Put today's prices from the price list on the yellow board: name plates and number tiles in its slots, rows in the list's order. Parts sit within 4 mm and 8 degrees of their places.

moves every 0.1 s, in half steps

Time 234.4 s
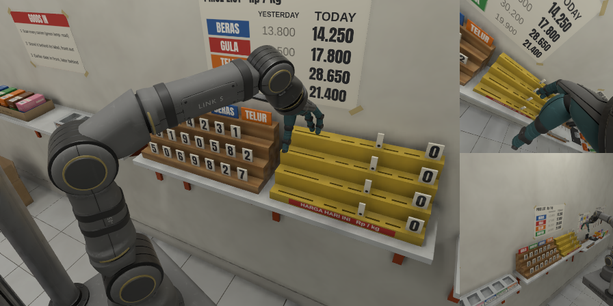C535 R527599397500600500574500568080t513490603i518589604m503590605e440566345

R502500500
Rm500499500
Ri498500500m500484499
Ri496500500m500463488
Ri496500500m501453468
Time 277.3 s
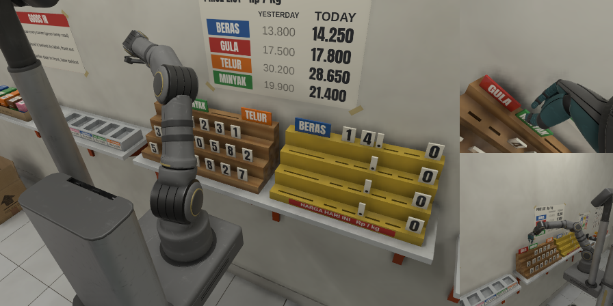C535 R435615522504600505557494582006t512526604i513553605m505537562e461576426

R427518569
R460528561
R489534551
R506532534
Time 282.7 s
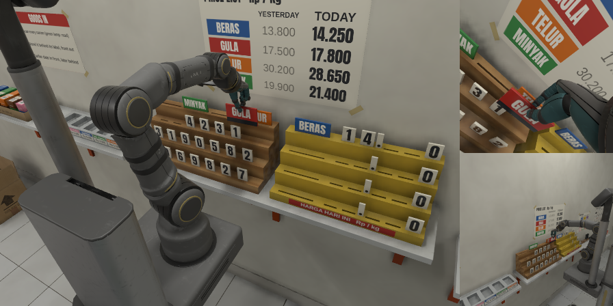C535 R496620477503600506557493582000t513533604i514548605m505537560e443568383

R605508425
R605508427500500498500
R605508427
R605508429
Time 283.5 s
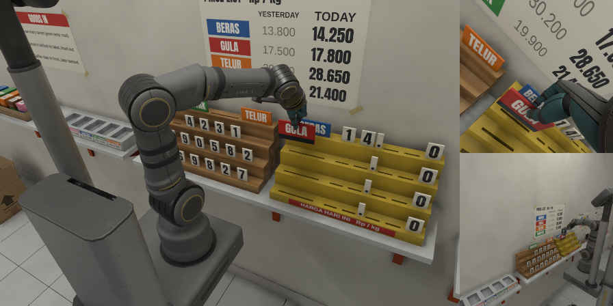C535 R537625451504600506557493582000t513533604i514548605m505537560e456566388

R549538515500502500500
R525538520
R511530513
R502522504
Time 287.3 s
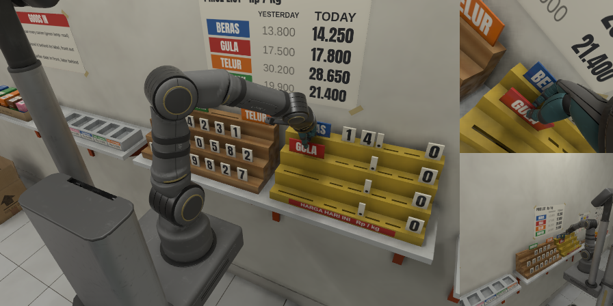C535 R543643454504600506558493581000t513533605i514549606m505537560e464567396

Rt500498500i500502500
Rt500497500i500503500
R502498502t500495500i499504500m500500501
R502496502t500495500i499502500
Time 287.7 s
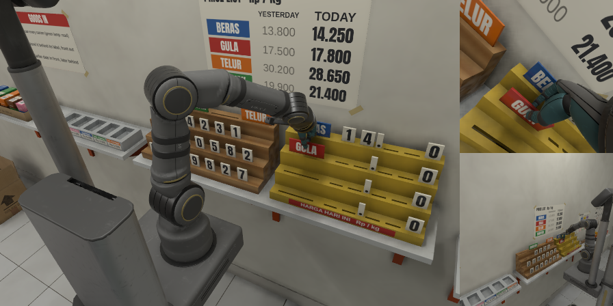C535 R543642454504600506558493581002t513530605i514551605m505537560e464567396

R502486502i499501500m500500502
R502472500
R498460494
R489454487
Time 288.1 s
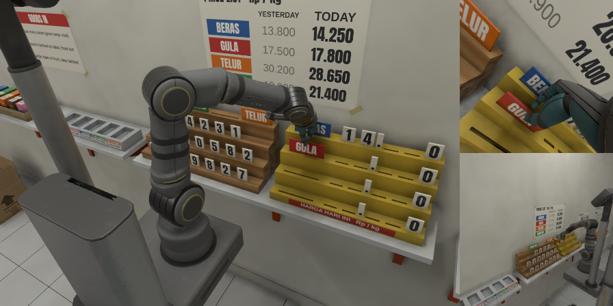C535 R543638454504600506558493581006t512526605i513552605m505537562e463567395

R467454484
R443458488
R415472508
R396486531
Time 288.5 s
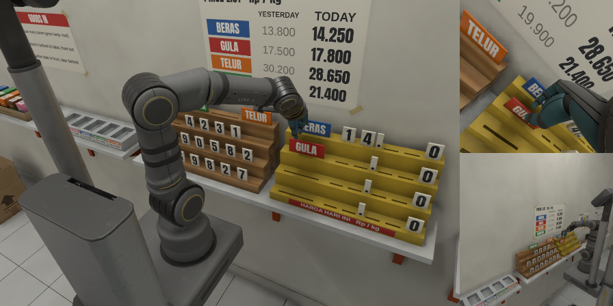C535 R534631452504600507558492581006t512526605i513552605m505537562e454567386

R387500549
R384506554
R384512556500498502500
R384512556e454508493
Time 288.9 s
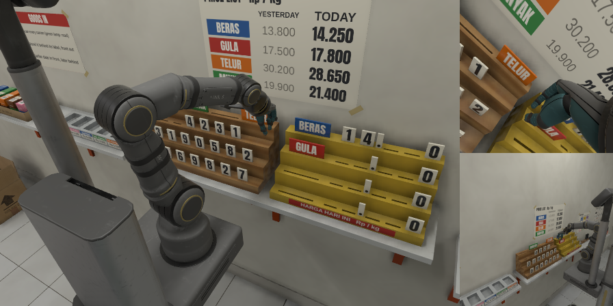C535 R512631461505600506558492581006t512526605i513552605m505537562e445568380

R384514556
R384514556
R384514556
R384512556498498502500
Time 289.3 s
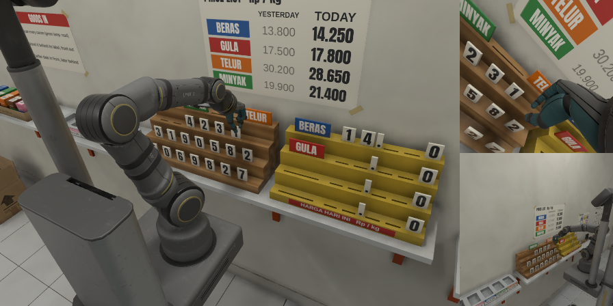C535 R493633470505600506558492581006t512526605i513552605m505537562e437570380

R384514556
R384514556
R384512556
R384512556
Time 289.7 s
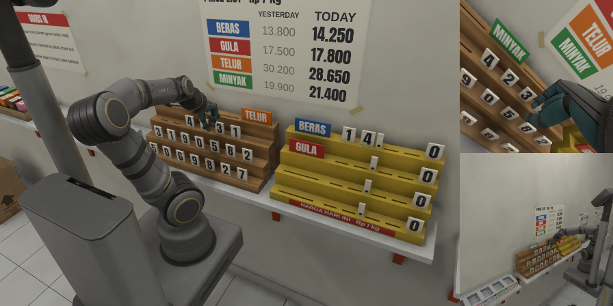C535 R468636481504600505557493582006t512526605i513552605m505537562e431571384

R384514556
R384514556e485504541
R384514558e493502548
R388512561e490506555
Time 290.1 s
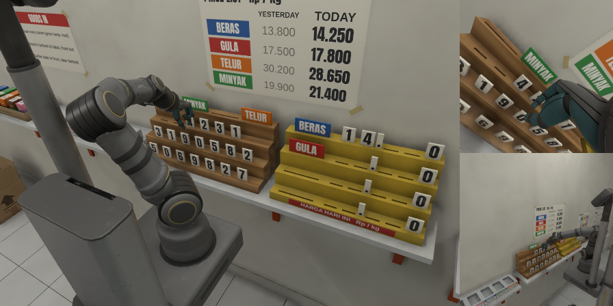C535 R446639492504600505557494582006t512526605i513552605m505537562e428572391

R397514565e478514563
R415518569e466526566
R450530565e462532564
R482536557e466534556
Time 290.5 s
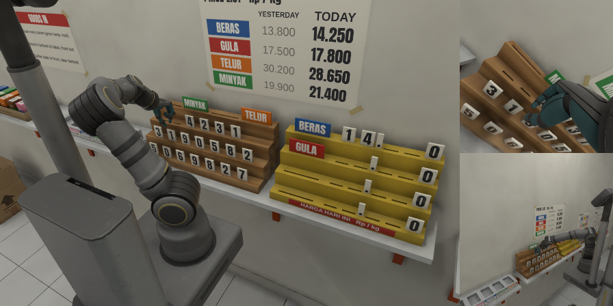C535 R430643504504600505557494582006t512526605i513552605m505537562e422576403

R503536538e477524539
R509530521e486516523
R507520509e493508510
R504514502e496504504
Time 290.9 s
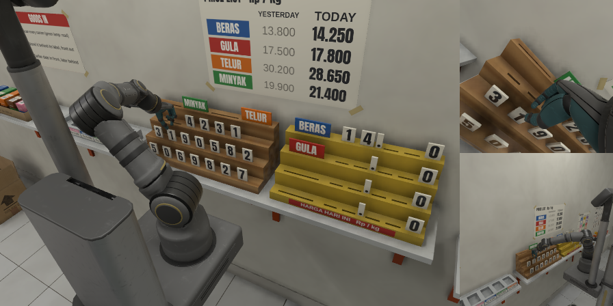C535 R430648509504600505557494582006t512526605i513552605m505537562e419580409

Re498502502
R504502500
hold
hold
hold
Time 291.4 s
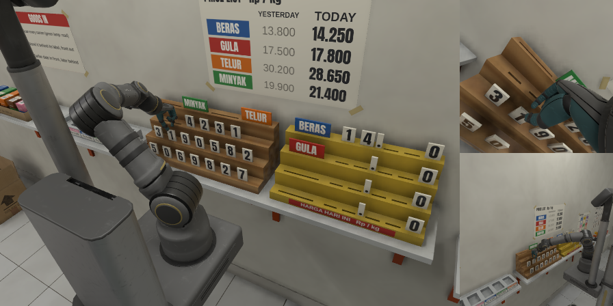C535 R430650509504600505557494582006t512526605i513552605m505537562e419580409

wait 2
R502516500t500506500i500495500
R502530500
R502532500t500506500i501494500
R502522498t500506500i501494500
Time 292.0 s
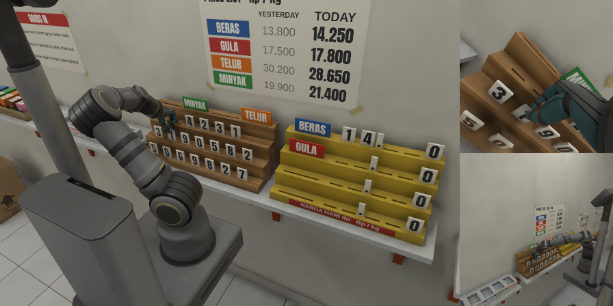C535 R430653509504600505557494582000t513530605i513548606m505537562e417582410

R502512498t500505500i501494500
R502506500t500503499i500497499
Rm500500499
hold
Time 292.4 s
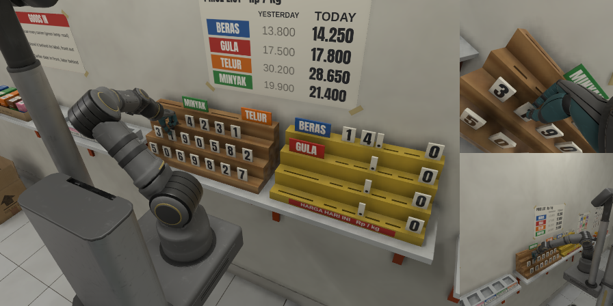C535 R430655509504600505557494582000t512532605i513547606m505537562e417582410

Rt501502499m500500498
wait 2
R502496500
R502486500
R502474500
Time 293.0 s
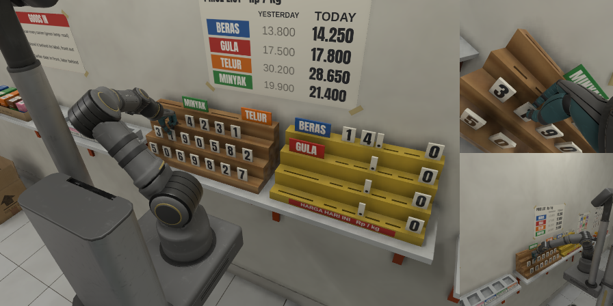C535 R430655509504600505557494582000t513532605i513547606m505537560e417582410

R502462496
R501454492
R500450474
R503452454e537464454
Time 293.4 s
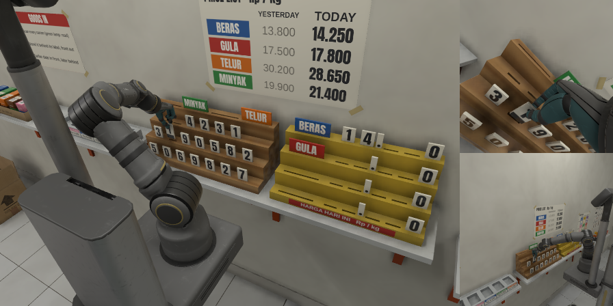C535 R430647508504600505557493582000t513532605i513547606m505537560e419579407

R530460438e550458441
R563470432e562458436
R593478432e562464436
R607484435e554474437
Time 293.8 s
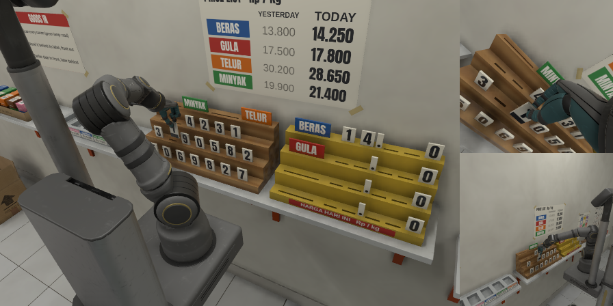C535 R439640496503600506557493582000t513532605i513547606m505537560e430572395

R614486439e536486440
R616486442
R618482442
R618480442
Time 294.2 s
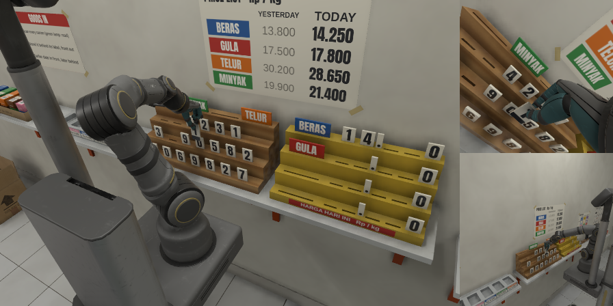C535 R460637485503600506557494582000t513532605i513547606m505537560e436570385

R616482444
R616482444
R616482444
R616482444
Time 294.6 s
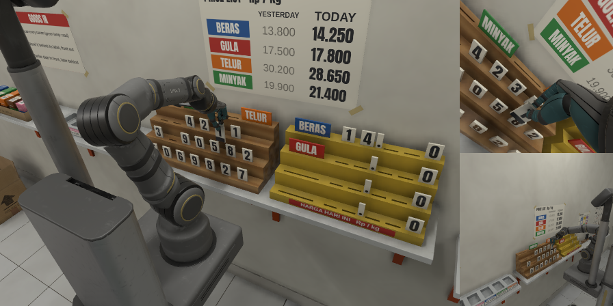C535 R481634474503600506557494582000t513532605i513547606m505537560e439570378

R616482444
R616482444
R616482444
R616482444
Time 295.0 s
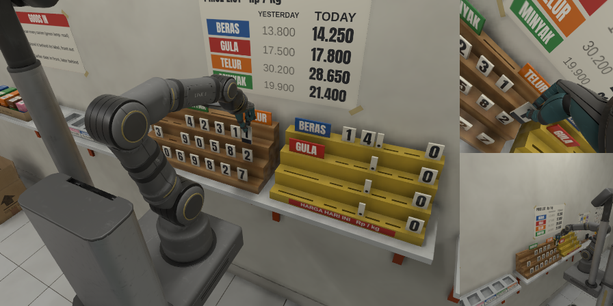C535 R502631464503600506557494582000t513532605i513547606m505537560e444569376

R616482444
R618482444500502498500
R616482446
R616482446
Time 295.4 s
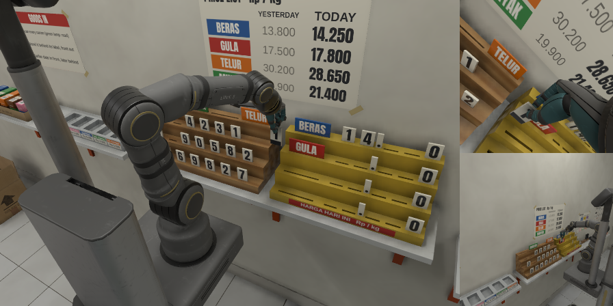C535 R523627453503600506557493582000t513532605i513547606m505537560e451568378

R616482444500500498500
R616484444
R616486446
R616492450
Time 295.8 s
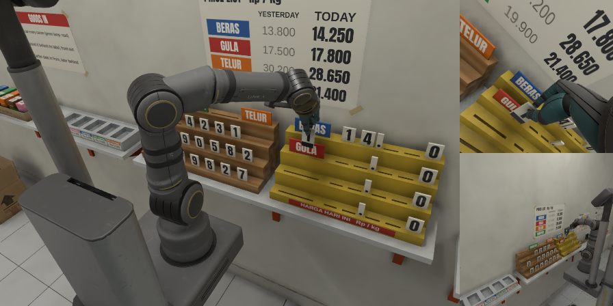C535 R545624443503600506557493582000t513532605i513547606m505537560e460567387

R609502461
R598516474
R574530497
R551538515
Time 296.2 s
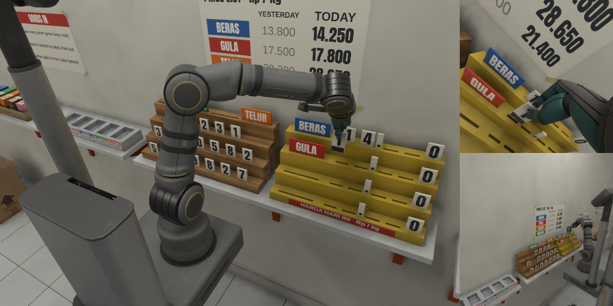C535 R563626438504600506557493582000t513532605i513547606m505537560e472570404

R527538520
R511532513
R502522504
R500514500
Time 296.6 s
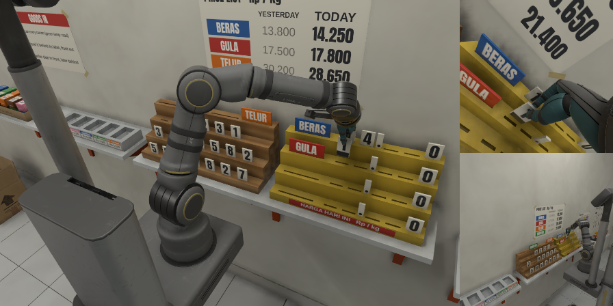C535 R566633440504600506557493582000t513532605i513547606m505537560e476572408

R500506500
hold
hold
R500512500500496498500
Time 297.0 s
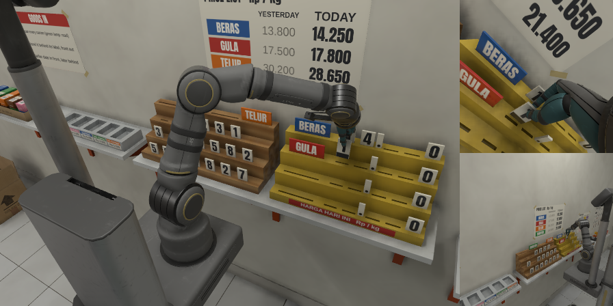C535 R566634440504600506557493582000t513532605i513547606m505537560e476572408

R502524500500492498500
R502530500500492498500
R502528502
R500526500
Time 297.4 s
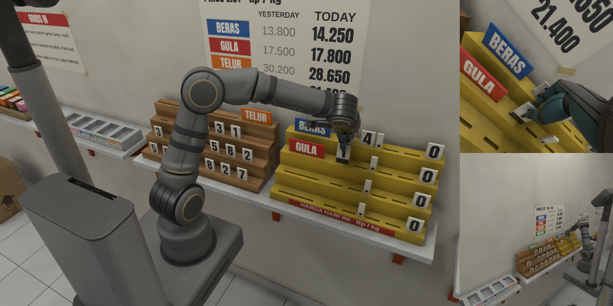C535 R567639440505600506553492584000t513532605i513547606m505537560e478573409

R500524500
R500522500
R500518500
hold
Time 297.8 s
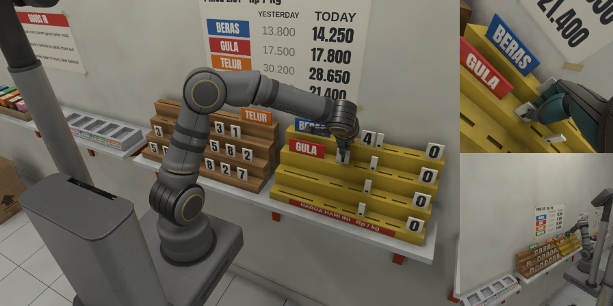C535 R567643440505600506553492584000t513532605i513547606m505537560e479573410

R502504500
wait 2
Rt500501500i500499500
R500498500t499500500i500499500
Rt500499500i500501500
Rt500498500i500502500
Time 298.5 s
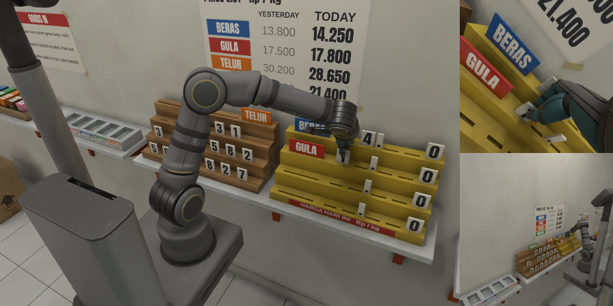C535 R567643440505600506553492584000t512531605i513547606m505537560e479573410

Rt501497500i500503500
Rt500497500i499503500
Rt500496500i499505500m500500501
R500496500
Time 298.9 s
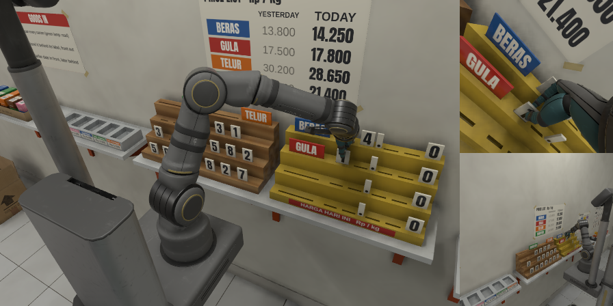C535 R567643440505600506553492584003t513528605i513550606m505537560e479573410

R500484500m500500502
R500472498i500501500
R496460494i500500499
R489454487
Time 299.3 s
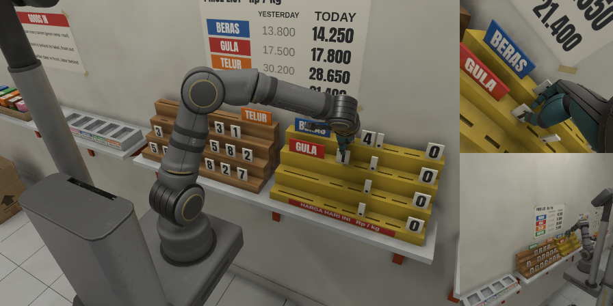C535 R566638440505600506553492584006t513526605i513553606m505537562e478572409

R469454486
R445456490
R419462513500500502500
R405468540
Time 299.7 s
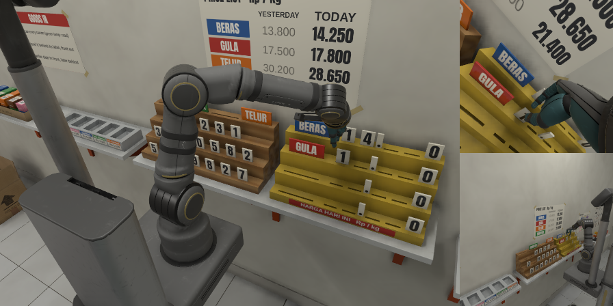C535 R557630438505600506554492584006t513526605i513552605m505537562e468568400

R401470566500502502500
R405468578
R406464584498502502500
R408464584498502502500
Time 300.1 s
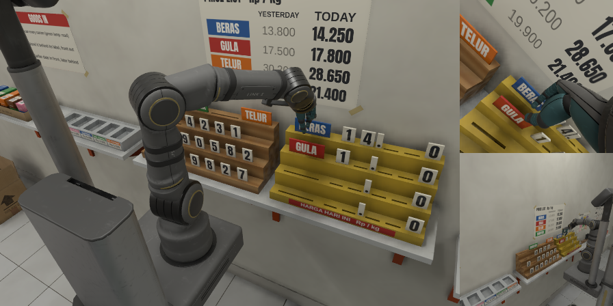C535 R541625449505600506554492583006t513526605i513552605m505537562e458567386

R408464586
R410466586500502502500
R410468586
R410474584500502502500
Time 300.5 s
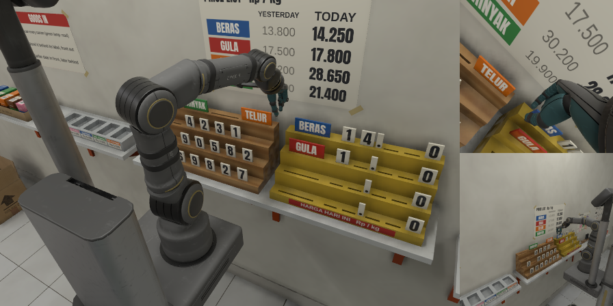C535 R522618467504600505556493583006t513526605i513552605m505537562e455567384

R414488582
R427504579
R455522571
R484532559
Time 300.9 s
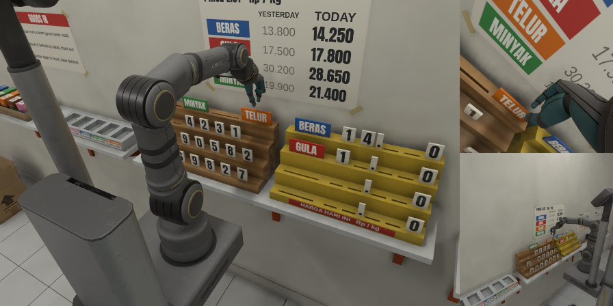C535 R508618482504600505556494582006t513526605i513552605m505537562e455566388

R503534538502500502500
R509530521
R506522506
R502516500
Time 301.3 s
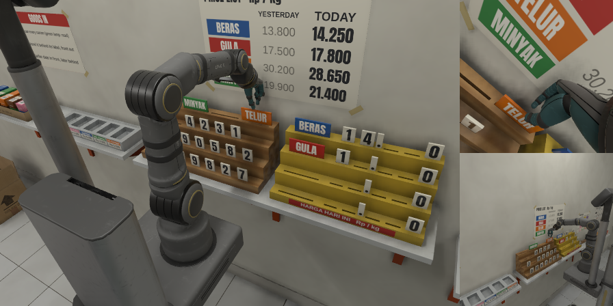C535 R508623487503600505556494582006t513526605i513553605m505537562e457566393

hold
R502502500
hold
hold
R502516500t500506500i500496501
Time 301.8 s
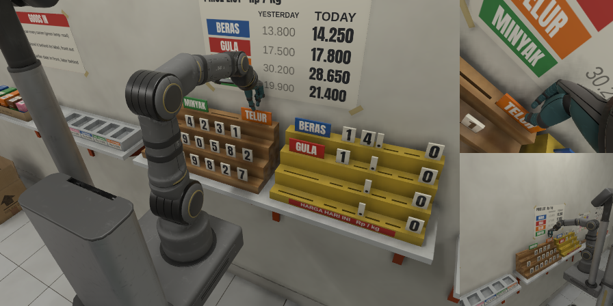C535 R508624487503600506556494582006t513526605i513552605m505537562e457566393

R502532500
R502534500t500506500i501495500
R502524500t500506499i501492499
R502512500
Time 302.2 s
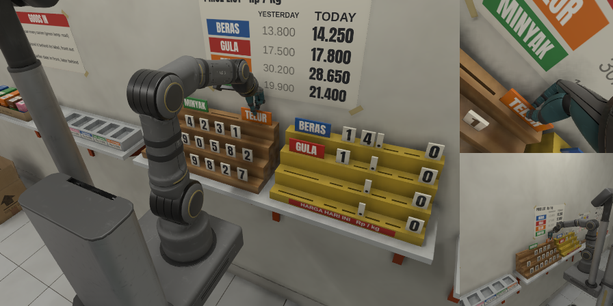C535 R508630487503600505556494582000t513532605i513547606m505537562e457566394

R502506500t500502499i500497499
Rm500499499
Rm500499498
hold
hold
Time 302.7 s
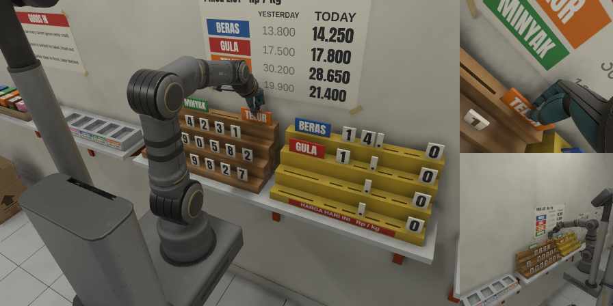C535 R508630487503600505556494582000t512532604i513547606m505536560e458566395

hold
R502498500
R502488500
R502474500
R500460498
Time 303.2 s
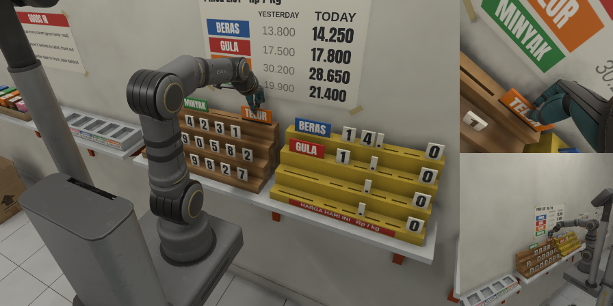C535 R508627487503600505556494582000t512532604i513547606m505536560e457566394

R499454492
R498450474
R503454452
R527468432
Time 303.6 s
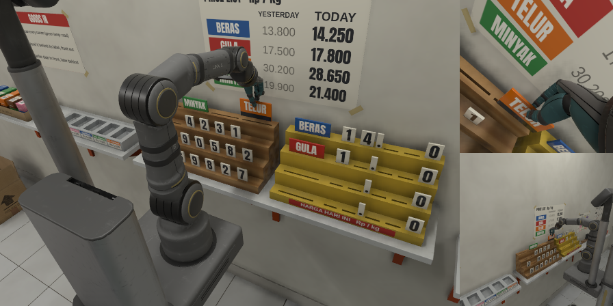C535 R508619481503600506556493582000t512532604i513547606m505536560e455566389

R549490419
R556518410
R547544403500502500500
R539560398
